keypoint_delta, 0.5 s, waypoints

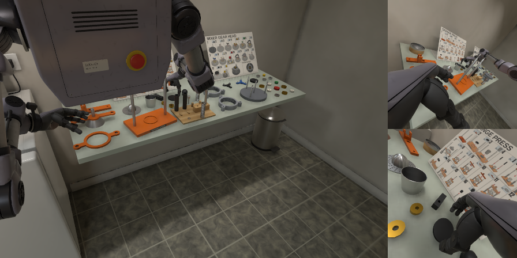R -87 657 1277, 0 100 0, -87 0 49, 70, tips 15 4 124, 24 89 125, 5 89 125, -11 41 66, -27 38 59. L -385 528 740, 89 44 14, 19 -6 -98, 96, tips 15 12 123, 26 -105 124, 5 -106 125, -16 -106 122, -40 -102 103. Base. Camera 1479, 3 58 81, 100 -6 0

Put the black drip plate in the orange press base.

R502519500492499505507499496t500508500i500496500m500496500r500500499l500500499 L500500500 B500500500
